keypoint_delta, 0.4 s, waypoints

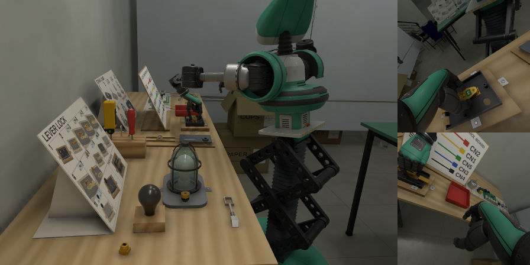R 184 329 1867, -1 100 1, -98 -1 20, 34, tips 15 13 125, 15 80 126, 6 44 74, -10 40 66, -21 39 59. L -8 436 1617, 0 100 -9, -99 -1 -10, 13, tips 15 -28 125, 15 -67 125, 7 -45 64, -10 -42 58, -22 -41 52. Base. Camera 488, 1 31 95, 100 -4 0

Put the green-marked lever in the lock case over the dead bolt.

R500499501505501499496501500t500500500i501501500m500500500r500500499l500500500 L501502500512501500486501498t500492498i501507499m500500500r500500500l500500500 B500500500
